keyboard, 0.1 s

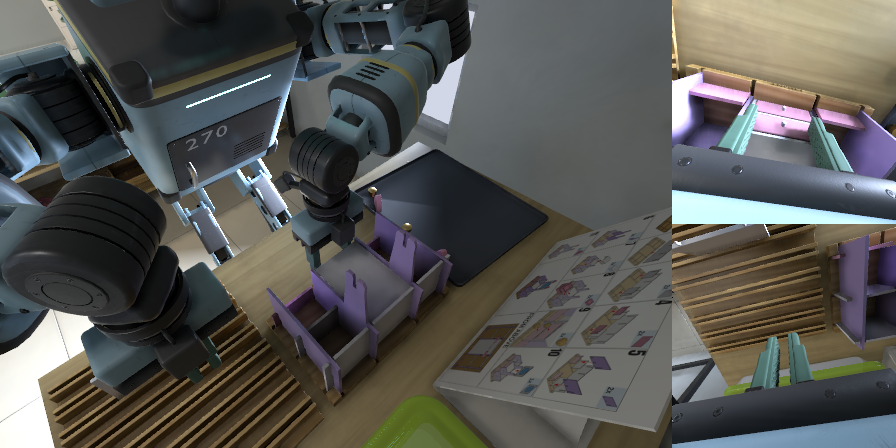R -164 374 138, 0 100 0, 75 0 66, 12. L -27 474 361, 0 100 0, 75 0 67, 60. Base. Camera 1322, -3 73 68, 100 4 0

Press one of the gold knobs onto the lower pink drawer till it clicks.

R> z40 L> a4 r6 w4 x24
